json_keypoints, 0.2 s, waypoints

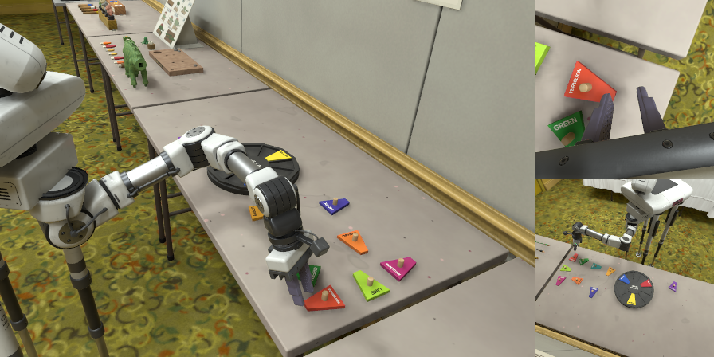R 796 -104 68, 32 -15 -94, -42 -91 0, 31. Base. Camera 767 -713 715, -8 85 -53, 99 11 4
{"arm": {"points": [758.0, -86.2, 180.4, 807.1, -80.7, 68.1, 785.5, -127.0, 68.0]}, "base": [0.0, 0.0, 0.000]}

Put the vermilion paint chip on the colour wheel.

{"arm": {"points": [757.9, -85.9, 180.9, 807.0, -80.5, 68.6, 785.3, -126.7, 68.5]}}
